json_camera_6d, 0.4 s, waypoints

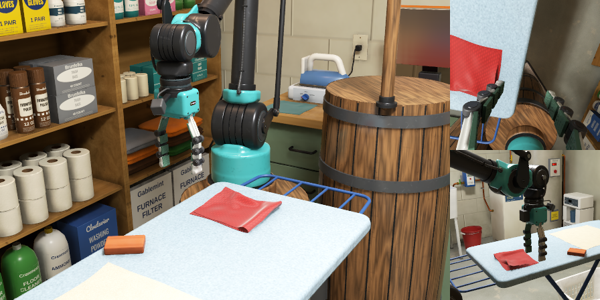R -96 27 1187, 3 94 33, -83 -16 54, 75. Camera 1374, -2 -94 -33
{"arm": {"position": [-0.096, 0.027, 1.187], "rotation": [-0.562, 0.286, -0.776, -0.827, -0.165, 0.538], "gripper": 0.075}}

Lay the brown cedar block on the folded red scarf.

{"arm": {"position": [-0.137, 0.043, 1.082], "rotation": [-0.840, 0.194, -0.506, -0.542, -0.266, 0.797], "gripper": 0.075}}
